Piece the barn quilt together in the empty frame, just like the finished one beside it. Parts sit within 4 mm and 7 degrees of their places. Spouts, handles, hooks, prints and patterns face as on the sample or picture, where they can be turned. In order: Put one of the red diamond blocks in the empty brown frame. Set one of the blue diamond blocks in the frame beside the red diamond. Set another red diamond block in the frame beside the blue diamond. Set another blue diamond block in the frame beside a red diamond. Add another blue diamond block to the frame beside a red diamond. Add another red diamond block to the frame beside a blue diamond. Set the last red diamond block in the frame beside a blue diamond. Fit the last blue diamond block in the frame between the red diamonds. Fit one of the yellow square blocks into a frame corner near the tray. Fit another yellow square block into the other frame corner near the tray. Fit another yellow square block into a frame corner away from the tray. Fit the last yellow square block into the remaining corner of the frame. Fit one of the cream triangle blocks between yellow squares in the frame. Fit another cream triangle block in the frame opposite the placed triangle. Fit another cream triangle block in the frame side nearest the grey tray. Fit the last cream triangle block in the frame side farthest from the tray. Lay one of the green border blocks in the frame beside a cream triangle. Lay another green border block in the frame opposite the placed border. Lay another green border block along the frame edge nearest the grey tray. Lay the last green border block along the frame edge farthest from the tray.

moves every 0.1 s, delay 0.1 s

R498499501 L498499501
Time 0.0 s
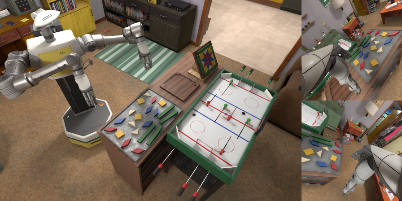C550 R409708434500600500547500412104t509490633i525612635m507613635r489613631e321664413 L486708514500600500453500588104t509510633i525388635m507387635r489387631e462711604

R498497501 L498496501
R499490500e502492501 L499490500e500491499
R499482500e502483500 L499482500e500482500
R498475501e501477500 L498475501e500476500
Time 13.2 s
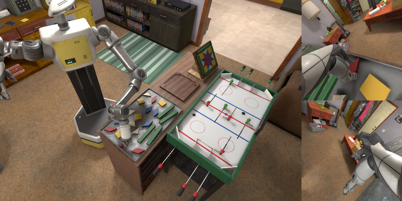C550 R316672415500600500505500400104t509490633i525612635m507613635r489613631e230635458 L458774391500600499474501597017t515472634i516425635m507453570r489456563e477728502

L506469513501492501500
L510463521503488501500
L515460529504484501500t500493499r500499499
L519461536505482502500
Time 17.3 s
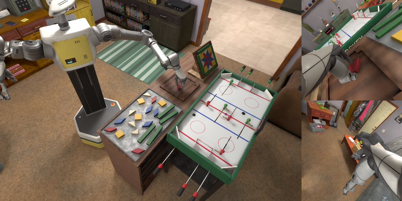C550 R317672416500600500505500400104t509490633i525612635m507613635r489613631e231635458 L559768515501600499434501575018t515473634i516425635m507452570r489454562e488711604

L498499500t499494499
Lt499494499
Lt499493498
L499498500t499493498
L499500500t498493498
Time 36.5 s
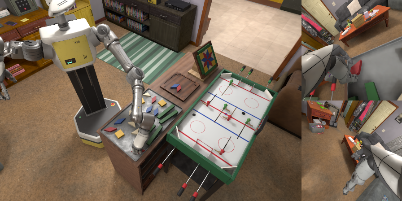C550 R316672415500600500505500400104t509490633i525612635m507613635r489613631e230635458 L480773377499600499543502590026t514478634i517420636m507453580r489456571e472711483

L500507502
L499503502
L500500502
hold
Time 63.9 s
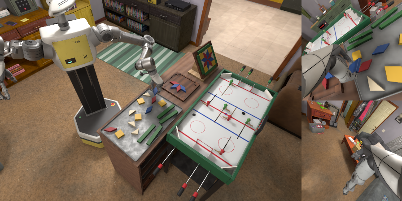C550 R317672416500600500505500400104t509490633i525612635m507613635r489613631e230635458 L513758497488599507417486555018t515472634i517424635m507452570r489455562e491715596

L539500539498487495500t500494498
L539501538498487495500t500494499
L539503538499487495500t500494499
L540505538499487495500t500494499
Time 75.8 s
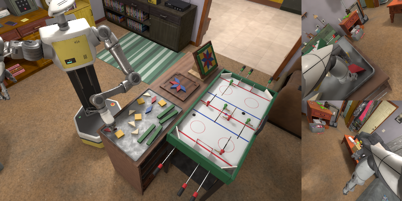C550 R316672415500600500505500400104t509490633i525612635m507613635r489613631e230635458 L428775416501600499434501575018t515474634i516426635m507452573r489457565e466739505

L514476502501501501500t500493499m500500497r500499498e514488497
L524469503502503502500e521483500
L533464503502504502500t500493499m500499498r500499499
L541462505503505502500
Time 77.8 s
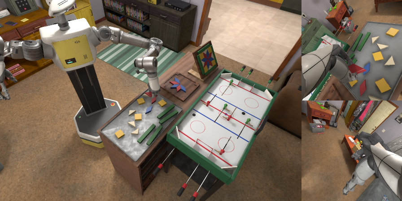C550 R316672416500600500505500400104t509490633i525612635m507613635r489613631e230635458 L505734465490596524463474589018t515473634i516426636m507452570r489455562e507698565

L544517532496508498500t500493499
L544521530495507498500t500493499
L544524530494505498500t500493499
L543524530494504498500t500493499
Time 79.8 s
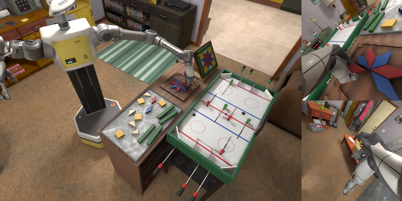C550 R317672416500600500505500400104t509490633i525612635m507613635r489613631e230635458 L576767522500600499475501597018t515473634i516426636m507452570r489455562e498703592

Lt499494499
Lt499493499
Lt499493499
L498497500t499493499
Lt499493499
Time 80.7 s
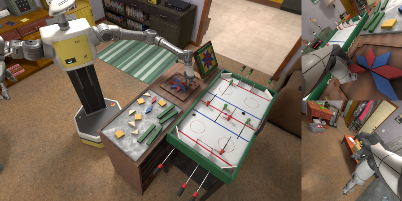C550 R317672416500600500505500400104t509490633i525612635m507613635r489613631e230635458 L575767522500600499475501597018t515473634i516426636m507452570r489455562e498703592

L499502500t499494499
L499505500500501500500t499493499
L499508500t499493499
L499509500t499493499
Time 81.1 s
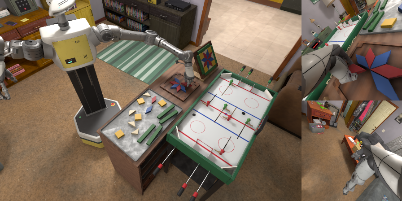C550 R317672416500600500505500400104t509490633i525612635m507613635r489613631e230635458 L575769522500600499476501597018t515473634i516426636m507452570r489455562e498704591

L497508500t499493498
L496505500t499493498
L495503500t499493498
L495501500t499494499
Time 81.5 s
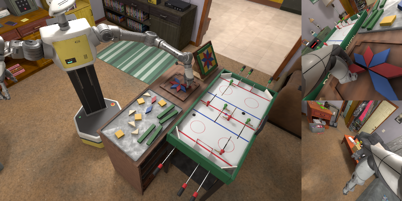C550 R317672416500600500505500400104t509490633i525612635m507613635r489613631e230635458 L575773522500600499476501597018t515473634i516426636m507452570r489455562e497706591

L496499500t499494499
Lt499494499
Lt499493499
Lt499493499
Lt499495499i500505499
Lt500498500i500502500
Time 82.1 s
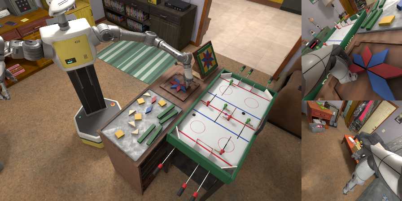C550 R317672416500600500505500400104t509490633i525612635m507613635r489613631e230635458 L574773522500600499476501597018t515474634i516426636m507452570r489455562e497706591

Lt500501500i500499500
hold
Lt500501500i500499500
Lt500501500i500499500
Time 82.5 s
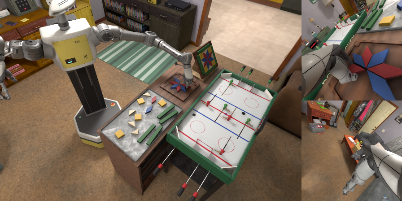C550 R317672416500600500505500400104t509490633i525612635m507613635r489613631e230635458 L574773522500600499476501597021t514475634i516424636m507452570r489455562e497706591

Lt499503500i500497500
hold
Lt500501500m500501505r500501504
Lm500500506r500501506
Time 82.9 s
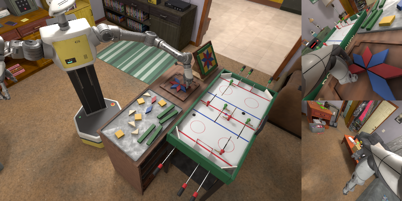C550 R317672416500600500505500400104t509490633i525612635m507613635r489613631e230635458 L574773522500600499476501597024t514478634i516421636m507452571r489455563e497706591

L498498500m500500507r500501506
L497491500m500501506r500501505
L496482499500499500500
L489474494499498499500
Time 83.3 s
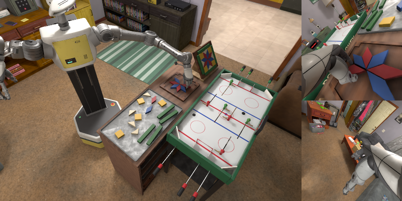C550 R317672416500600500505500400104t509490633i525612635m507613635r489613631e231635458 L573769521500600499476501597024t514477634i516421636m507453579r489457570e497704593

L480471489499496499500r500500501
L469473483498496500500
L461477478498496500500
L456484475499497500500
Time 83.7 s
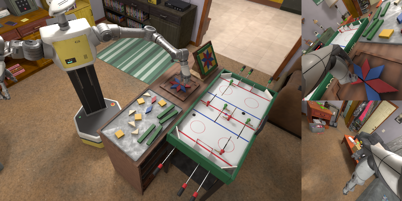C550 R317672416500600500505500400104t509490633i525612635m507613635r489613631e231635458 L562759514501600497470503595023t514477634i516421636m507453580r489457571e494698602

L454491474500497500500
L453498475500496501500
L452503475501495502500
L452507477501494501500
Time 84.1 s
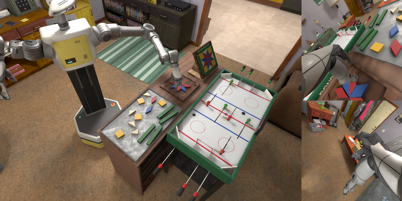C550 R317672416500600500505500400104t509490633i525612635m507613635r489613631e231635458 L543757503501600499465502593023t514477634i516421636m507453580r489457571e492699605

L453509477500493500500
L453510478499491501500
L453509478499491501500
L455510479500491500500
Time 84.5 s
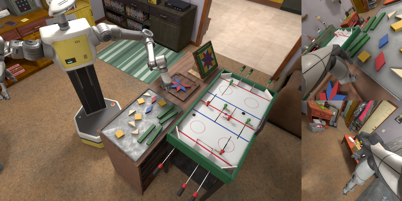C550 R317672416500600500505500400104t509490633i525612635m507613635r489613631e231635458 L523761493501600499453502588023t514477634i516421636m507453580r489457571e488713602

L459510481500492500500
L467510484500494500500
L474510488500495500500
L482510493
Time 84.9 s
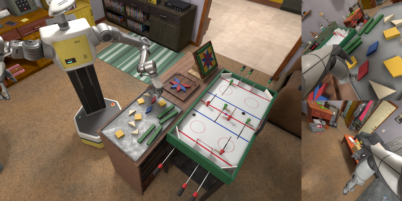C550 R316672415500600500505500400104t509490633i525612635m507613635r489613631e231635458 L509766486501600499445502583023t514477634i516421636m507453580r489457571e483727595

L489508496500498500500
L496504499
hold
hold
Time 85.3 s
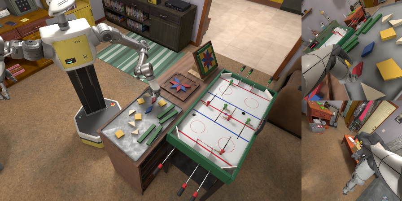C550 R316672416500600500505500400104t509490633i525612635m507613635r489613631e231635458 L506768485501600499443502582023t514477634i516421636m507453580r489457571e481730594

hold
hold
hold
L500500501
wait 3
L500504501t500502500i500499500
L500509501
L499512501
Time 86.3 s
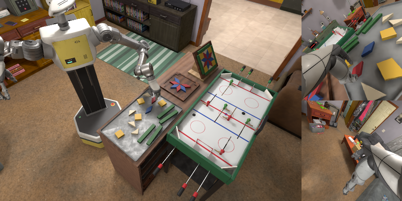C550 R316672416500600500505500400104t509490633i525612635m507613635r489613631e231635458 L506770485501600499443502582025t514478634i516421636m507453580r489457571e480730594

L499511501
L499510501
L500507501
L500504501
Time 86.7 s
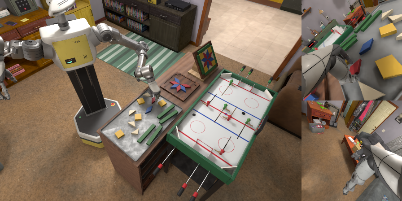C550 R316672416500600500505500400104t509490633i525612635m507613635r489613631e231635458 L506775485501600499443502582026t514479634i516420636m507453580r489457571e479732594

hold
hold
hold
Lt501496500i500505500
Lt501495500i500507500
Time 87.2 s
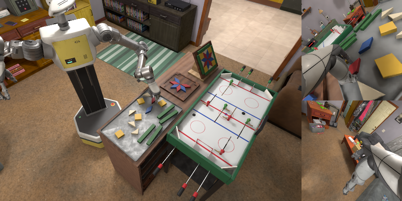C550 R316672416500600500505500400104t509490633i525612635m507613635r489613631e231635458 L506775485501600499443502582024t514478634i516421636m507453580r489457571e478733594

Lt501495500i500507499
Lt501496500i500507499
Lt500498499i500504499
Lt500493498i501508498m500500498r500500497
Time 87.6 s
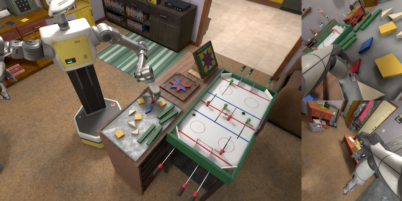C550 R316672416500600500505500400104t509490633i525612635m507613635r489613631e231635458 L506775485501600499443502582019t514475634i516427636m507453580r489457571e478733594

Lt500492498m500500496
Lt500492499r500500497
Lt500492499m500500497r500500497
Lt500492499m500500497r500500497
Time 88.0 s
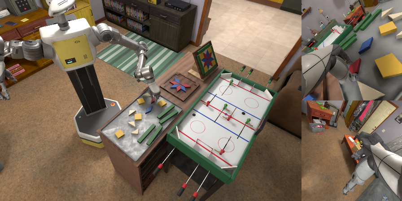C550 R316672416500600500505500400104t509490633i525612635m507613635r489613631e231635458 L506775485501600499443502582018t514475634i516427635m507453576r489457567e478733594

Lt500493499m500500497r500500497
L500494501t500493499m500500497r500499497
L501486502500499501500
L506477505501497502500t500492499i501506499m500499498r500499498
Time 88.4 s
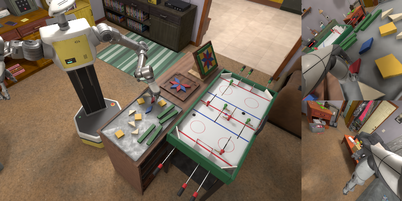C550 R317672416500600500505500400104t509490633i525612635m507613635r489613631e231635458 L506773485501600499443501582018t514475634i516428635m507453572r489456564e479732594

L514471510503493503500
L523469517506491504500t500492499m500499498r500499499
L532472525508490506500t500493499i501507499
L538477531508493507500
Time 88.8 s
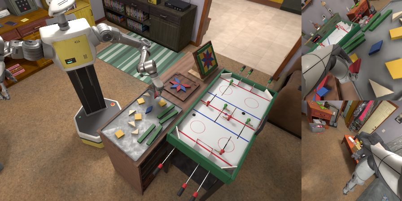C550 R316672415500600500505500400104t509490633i525612635m507613635r489613631e231635458 L515761492494600506434492574019t514474634i517427636m507452570r489455562e486722595

L542484534508497507500
L542490536505501504500e507474514
L542495537501503500500
L541499538498503497500
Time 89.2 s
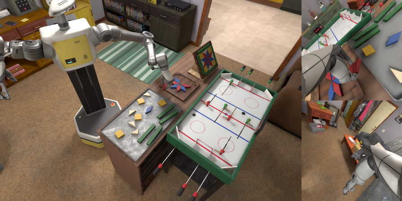C550 R317672416500600500505500400104t509490633i525612635m507613635r489613631e231635458 L532757507488598512434483573019t514474634i517427636m507452569r489455562e489711602

L541502538495502494500
L540506538493501493500
L540509538494500494500
L540511536495499495500
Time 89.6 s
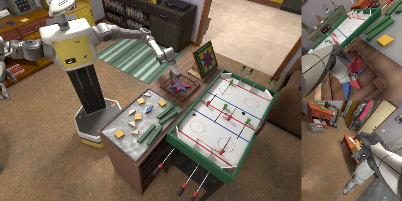C550 R317672416500600500505500400104t509490633i525612635m507613635r489613631e231635458 L550759523495600504435494576019t514474634i517427636m507452569r489455562e484709610

L538512533496499496500
L533511529497498496500
L527510524498498497500
L519510517499499498500
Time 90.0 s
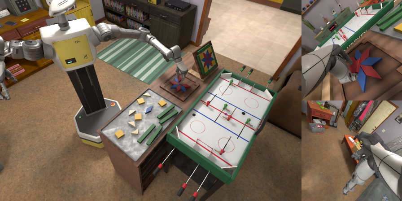C550 R317672416500600500505500400104t509490633i525612635m507613635r489613631e231635458 L565764535499600499433500574019t514474634i517427636m507452569r489455562e482710612

L511509511
L504507505500500499500
L501502502
hold
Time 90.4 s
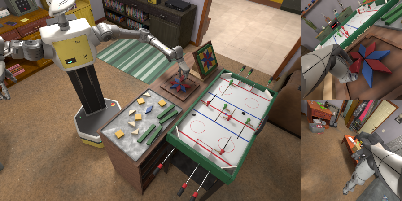C550 R317672416500600500505500400104t509490633i525612635m507613635r489613631e231635458 L568768538500600499433501574019t514474634i517427636m507452569r489455562e483711611

hold
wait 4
L498498500
hold
hold
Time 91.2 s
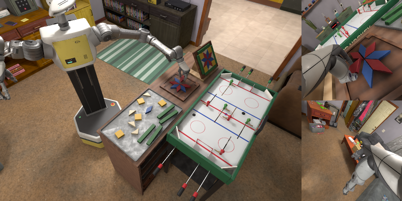C550 R317672416500600500505500400104t509490633i525612635m507613635r489613631e231635458 L568767538501600499433501574019t514474634i517427636m507452569r489455562e482711611

L499499500
hold
L499502500
L499506500500499500500
L499509501
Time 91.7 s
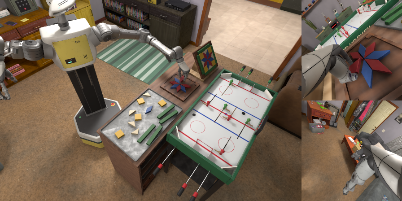C550 R317672416500600500505500400104t509490633i525612635m507613635r489613631e231635458 L568769538501600499433501574019t514474634i517427636m507452569r489455562e482712611

L499510501
L498508500
L497505498
L497502497
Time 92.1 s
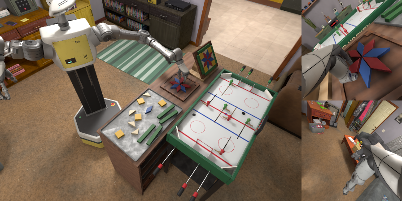C550 R317672416500600500505500400104t509490633i525612635m507613635r489613631e231635458 L568773537500600499433501574019t514474634i517427636m507452569r489455562e482714610

L496501497
hold
hold
hold
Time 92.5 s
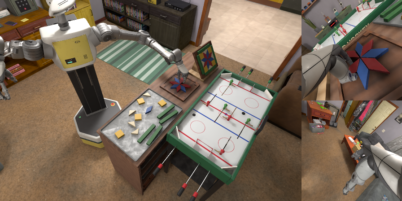C550 R317672416500600500505500400104t509490633i525612635m507613635r489613631e231635458 L567773536501600499433501574019t514475634i516426636m507452569r489455562e481715610

Lt500496499i500503499
Lt500501500i500501500
Li500499500
hold
Lt500501500i500499500
Li500499500
Lt499504500i500496500
Lm500500501r500500501
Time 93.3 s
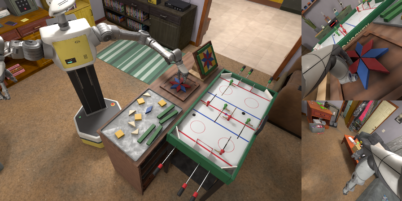C550 R317672416500600500505500400104t509490633i525612635m507613635r489613631e231635458 L567773536501600499433501574023t514477634i516424636m507452569r489455562e481715610

Lt500501500m500501505r500501505
Lm499501508r500501506
L498494500t500498500m499501507r500501506
L497485499m500500505r500501504
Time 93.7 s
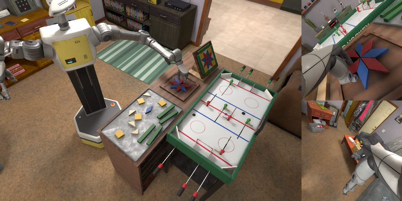C550 R317672416500600500505500400104t509490633i525612635m507613635r489613631e231635458 L567773536500600499433501574025t514478634i517421636m507453577r489456568e481714610

L493475496502500501500r500501503
L487466492503500503500m500500502
L479461486504499504500
L473460479506498505500
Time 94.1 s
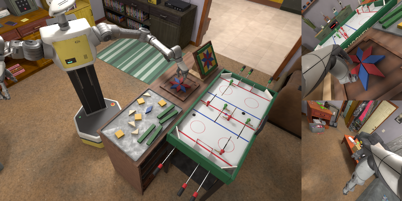C550 R317672416500600500505500400104t509490633i525612635m507613635r489613631e231635458 L562760533497600503432496573024t514477634i517421636m507453580r489457571e484708612

L468463474506497506500
L466467470506496506500
L465472466505494506500
L464478463505493506500
